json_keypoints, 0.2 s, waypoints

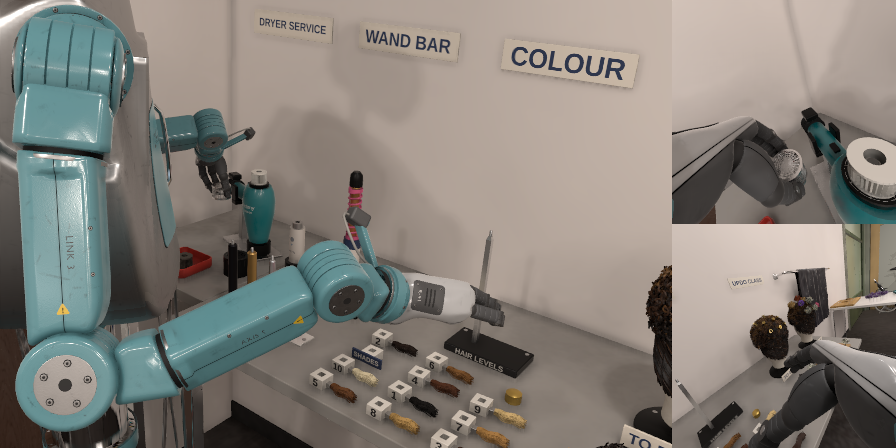R 478 -265 1037, 48 69 -55, 83 -55 4, 96, tips 15 -12 123, 21 106 124, 4 106 125. L 285 577 921, 32 12 -94, 36 -93 0, 39, tips 15 -19 124, 21 -73 125, 4 -73 125. Base. Camera 98 -969 1447, 28 89 -36, 96 -28 5
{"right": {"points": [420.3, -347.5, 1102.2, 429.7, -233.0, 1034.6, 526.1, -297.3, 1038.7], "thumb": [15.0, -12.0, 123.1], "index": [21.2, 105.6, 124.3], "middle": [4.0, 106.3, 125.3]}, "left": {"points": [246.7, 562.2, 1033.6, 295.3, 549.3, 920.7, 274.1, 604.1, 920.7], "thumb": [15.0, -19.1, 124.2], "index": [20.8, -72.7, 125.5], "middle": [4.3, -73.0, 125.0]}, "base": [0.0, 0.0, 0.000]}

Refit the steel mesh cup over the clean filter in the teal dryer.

{"right": {"points": [420.4, -347.5, 1102.4, 429.8, -233.0, 1034.8, 526.3, -297.3, 1038.9]}, "left": {"points": [269.1, 574.5, 1082.5, 314.9, 567.0, 969.7, 300.2, 608.7, 969.6], "thumb": [16.2, -34.4, 121.5], "index": [20.6, -62.2, 123.5], "middle": [4.2, -67.4, 123.7]}, "base": [-0.1, 0.0, 0.000]}
